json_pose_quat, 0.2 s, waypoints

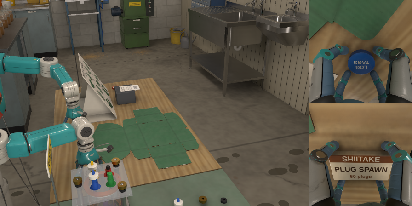R 561 -395 13, 1 1 -100, -66 -75 -2, 107, tips 0 -61 123, 60 0 124, 0 60 124, -60 0 124. L 487 -10 15, 1 0 -100, -10 -99 0, 66, tips 0 40 123, 39 0 123, 0 -39 123, -39 0 123. Base. Camera 667 -1404 777, 14 89 -43, 98 -17 -3
{"right": {"position": [0.561, -0.395, 0.013], "rotation": [0.008, -0.935, 0.354, -0.005], "gripper": 0.107, "thumb": [0.000, -0.061, 0.123], "index": [0.060, 0.000, 0.124], "middle": [0.000, 0.060, 0.124], "ring": [-0.060, 0.000, 0.124]}, "left": {"position": [0.487, -0.010, 0.015], "rotation": [0.000, -0.999, 0.052, -0.003], "gripper": 0.066, "thumb": [0.000, 0.040, 0.123], "index": [0.039, 0.000, 0.123], "middle": [0.000, -0.039, 0.123], "ring": [-0.039, 0.000, 0.123]}, "base": [0.000, 0.000, 0.000]}

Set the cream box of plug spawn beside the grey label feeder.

{"right": {"position": [0.561, -0.395, 0.014], "gripper": 0.097, "thumb": [0.000, -0.058, 0.124], "index": [0.055, 0.000, 0.124], "middle": [0.000, 0.055, 0.124], "ring": [-0.055, 0.000, 0.124]}, "left": {"rotation": [-0.001, -0.999, 0.046, -0.002], "gripper": 0.070, "thumb": [0.000, 0.042, 0.124], "index": [0.042, 0.000, 0.123], "middle": [0.000, -0.042, 0.123], "ring": [-0.042, 0.000, 0.123]}}
